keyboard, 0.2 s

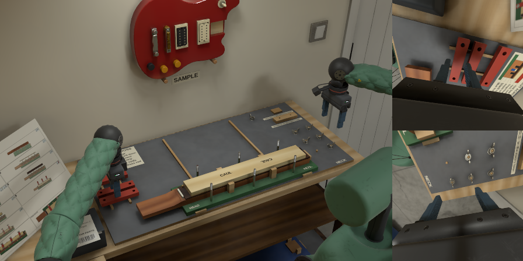R 505 1017 1528, 0 100 0, -44 0 90, 80. L -280 1079 1208, 0 100 0, -43 0 90, 34. Base. Camera 1150, -1 57 82, 100 1 0

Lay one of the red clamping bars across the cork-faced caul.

L> f3
